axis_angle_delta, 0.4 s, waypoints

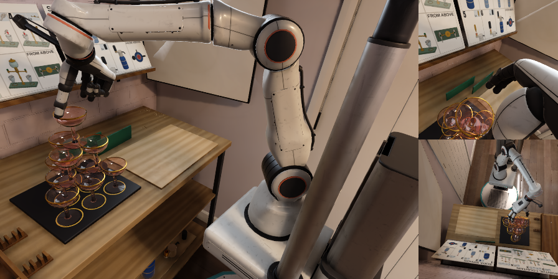R 622 295 374, 28 19 -94, 54 -84 -1, 122, tips 22 -5 177, 34 138 178, 9 138 178, -14 57 90, -30 55 83. Base. Camera -103 612 699, 51 -70 -50, -77 -63 11

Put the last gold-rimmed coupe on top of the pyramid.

position: -7.4 -3.8 2.1; gripper: 12.2; thumb: 0.0 0.0 0.0; index: 0.0 0.0 0.0; middle: 0.0 0.0 0.0; ring: 0.0 0.0 0.4; little: 0.1 0.0 0.1
base: -0.1 0.1 0.0
